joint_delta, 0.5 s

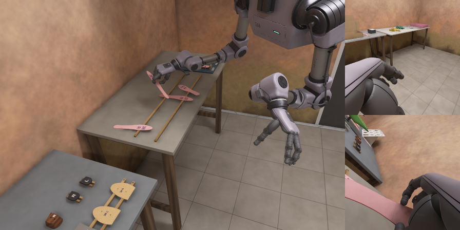R joints -16 23 110 8 -22 -6, 492 -378 962, 58 -20 -79, 80 32 51, 18, tips 16 23 108, 23 68 109, 5 45 65, -12 42 58, -28 40 53. L joints -18 -3 133 -51 -88 105, 328 401 1054, 58 21 -79, 27 -96 -6, 96, tips 15 12 123, 26 -105 124, 5 -106 125, -16 -106 122, -40 -102 103. Torso joints 639. Base. Camera 772 838 1628, -23 -78 -58, -94 34 -9

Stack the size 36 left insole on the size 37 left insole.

R499501499500501501497t500502499i500498499m500500500r500500501l500500500 L500499500499501500500 B497422372
